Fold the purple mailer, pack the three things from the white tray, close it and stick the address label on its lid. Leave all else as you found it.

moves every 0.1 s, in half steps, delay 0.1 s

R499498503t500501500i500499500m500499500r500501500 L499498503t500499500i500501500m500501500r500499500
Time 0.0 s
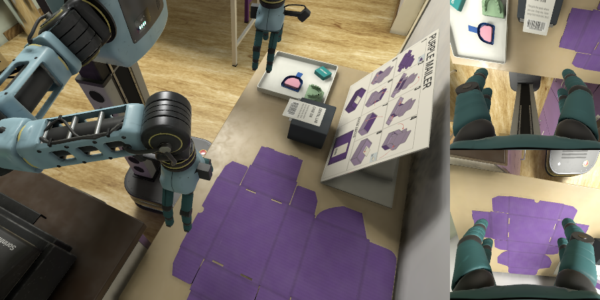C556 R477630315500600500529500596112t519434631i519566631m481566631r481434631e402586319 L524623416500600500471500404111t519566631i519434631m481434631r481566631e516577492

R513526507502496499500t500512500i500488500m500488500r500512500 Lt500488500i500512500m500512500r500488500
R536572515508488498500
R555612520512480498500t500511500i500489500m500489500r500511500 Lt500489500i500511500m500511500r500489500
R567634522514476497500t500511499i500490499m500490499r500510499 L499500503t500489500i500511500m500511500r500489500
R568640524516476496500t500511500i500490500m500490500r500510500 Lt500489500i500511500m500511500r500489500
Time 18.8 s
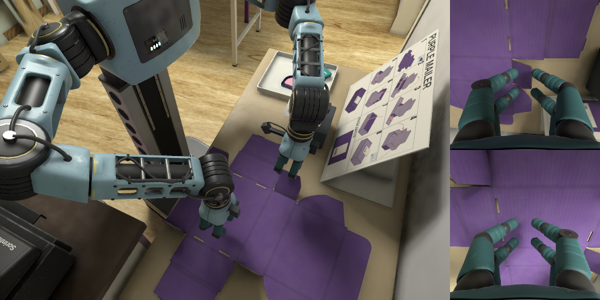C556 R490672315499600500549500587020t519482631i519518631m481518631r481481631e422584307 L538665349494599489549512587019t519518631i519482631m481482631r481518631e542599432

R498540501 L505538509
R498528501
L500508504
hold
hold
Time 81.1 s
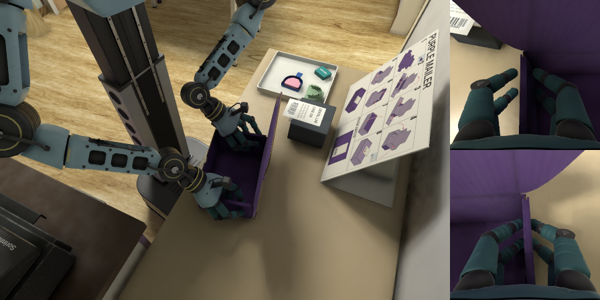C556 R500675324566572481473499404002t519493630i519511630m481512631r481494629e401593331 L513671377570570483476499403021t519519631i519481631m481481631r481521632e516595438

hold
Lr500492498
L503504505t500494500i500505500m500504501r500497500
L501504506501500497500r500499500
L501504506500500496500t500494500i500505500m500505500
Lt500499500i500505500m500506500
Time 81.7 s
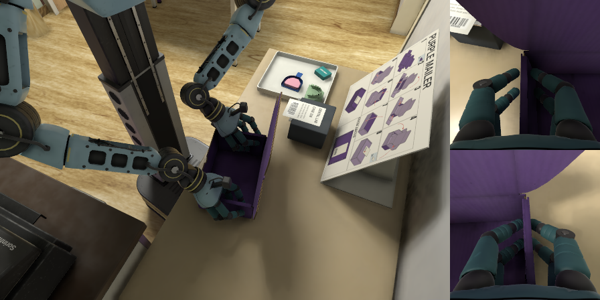C556 R500675324566572481473499404002t519493630i519511630m481512631r481494629e400593331 L513671377570569482477499403013t519515632i519485631m481484631r481523632e516595438

Lt500499499i500505500m500506499r500498499
Li500505500m500506500
Lt500492497i500507497m500507497r500491497
Lt500481492i500522488m500522489r500473490
L501502502t500472485i500535476m500534476r500460478
Lt499470482i500538471m500538471r500457474
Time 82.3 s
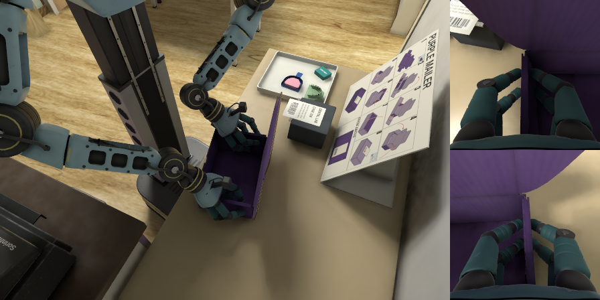C556 R500675324566572481473499404002t519493630i519511630m481512631r481494629e400593331 L513672377571568482477499403008t519514631i519489631m481489631r481521631e515595438

L499502503t499472484r500461476
Rt500524485i500463472r500534474 Li500535473m500535473r500473484
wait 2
L498504501500500500500t500480490i500529481m500529481r500480490
L498508501499500498500t500485494i500522488m500521488r500488496
L498514501499500494500t500489496i500517491m500516491r500494498
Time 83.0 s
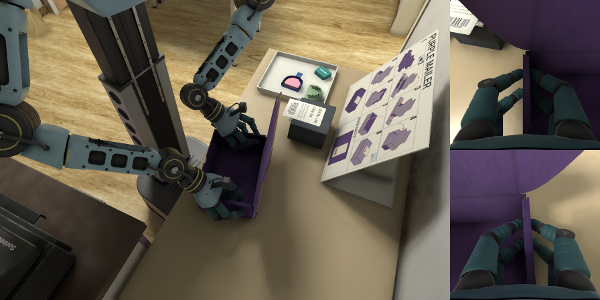C556 R500675324566572481473499404002t519493630i519511630m481512631r481494629e401593331 L513672378572568483476500403002t519511629i519492630m481492629r481511628e515596438

L498522501498500492500t499491497i500513494m500513494r500497500
L498526501497500490500t499492497i500511495m500510495r500499500
L498530501497500490500t499493498i500508497m500508497r500496499
L497526499t499494498i500507497m500506498r500497499
L498526501i500506497m500505498r500498499
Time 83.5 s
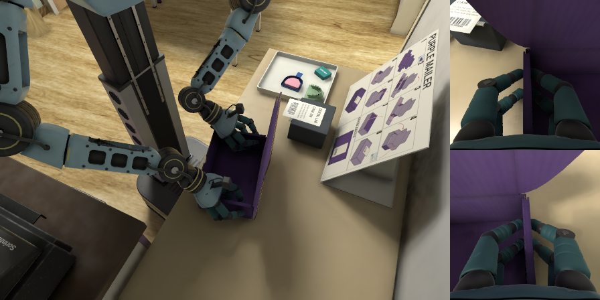C556 R500675324566572481473499404002t519493630i519511630m481512631r481494629e401593331 L513673378575564482476500403004t519512631i519491630m481491629r481513629e512596437

Lt499495498i500505498r500499499
Lm500505498
Li500505498m500505498r500501500
Lt500496499
Li500505498m500505498
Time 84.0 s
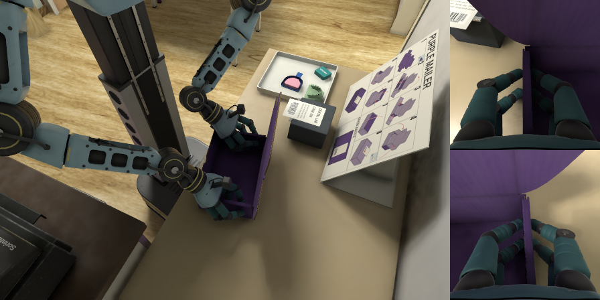C556 R500675324566572481473499404002t519493630i519511630m481512631r481494629e401593331 L513674378572567481476499403005t519512630i519490630m481490630r481514629e513596438

L501520502498498485500
Li500505498
Lm500505498
hold
R499506498501498493500t500513494i500479489m500477488r500519490 L501516502499498487500
R499504498499494482500t501500500i500501500m500499500r500499500 L498512501499496489500
R499506498496492477500t500499500m500501500 L498506501500496491500
R498510497497492479500 L498502501501496493500
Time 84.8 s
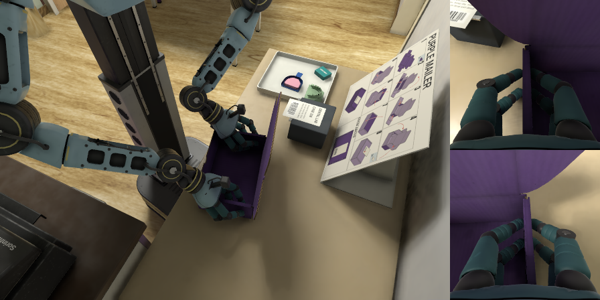C556 R501674325570569481475499403007t519492630i519515631m481515632r481493629e399594332 L512674378572567482476499403005t519512631i519490630m481490630r481514629e513596438

R497516495498494480500 L500500500502498495500
R496518493497496483500 L500498500500498496500
R496520493497496483500i500495498m500495499
R498520492499496482500i500494498 Li500504499m500503499
R497518490i500492498m500493498
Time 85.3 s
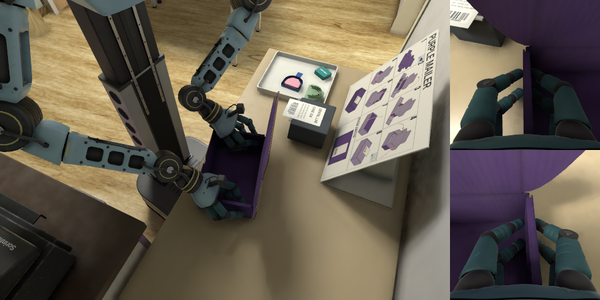C556 R500675325572566480475498403009t519492630i519517631m481518632r481493629e397596336 L512673378572567482477499403005t519512631i519490630m481491630r481514629e513596438

Ri500491497m500492498
Ri500490497m500491497 L505502497
Ri500489497m500490497
Ri500488496
Rm500489496
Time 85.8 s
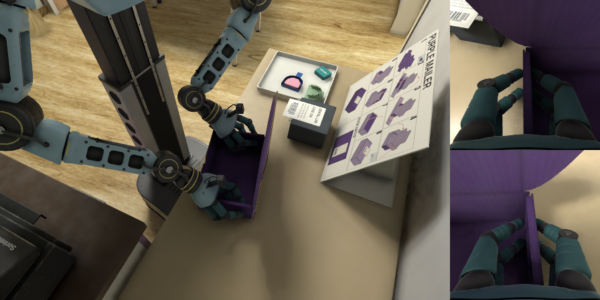C556 R500676325572566480475498403009t519492630i519517631m481518632r481493629e397596336 L512673378572567483477499403006t519512631i519490630m481491630r481514629e513596438

Ri500487495m500488496
Ri500486495m500487496
Ri500485494m500486495
Ri500484494
Rm500485495
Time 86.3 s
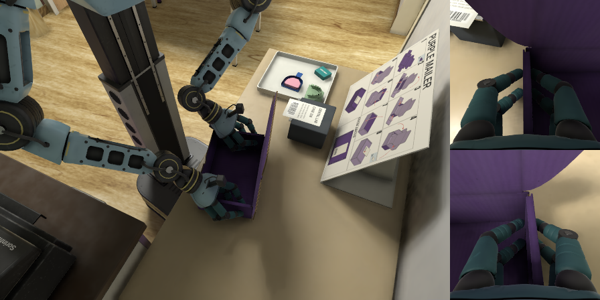C556 R500676325572566480474498403008t519492630i519517631m481517632r481493629e397596336 L512673378572567483477499403006t519512631i519490630m481491630r481514629e513596438

Ri500483493m500484494
R504508491502492492500i500482493 L507504496501498502500
R509498488507490508500m500483494 L509506495503498510500
R510496485511496519500i500481492m500483493 L520508491507502521500
R509498488516504528500m500484493 L541510487510512531500
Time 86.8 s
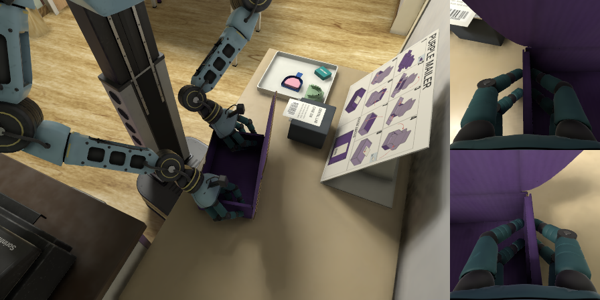C556 R501675324569570480474498403006t519491630i519513630m481514632r481492629e401594332 L512674377569570484478500403005t519511630i519490630m481490630r481514629e514596438

R502502495516514532500i500484492m500484493 L555508483511520535500
R501502502513520532500t500503499m500486494r500503499 L562506484509526532500
R501502506510520526500i500488494r500505498 L552504487505524525500
Rt500506498i500489495m500489495r500506498 L534502490
Rt500507498i500490496m500490495r500508497 L517502493
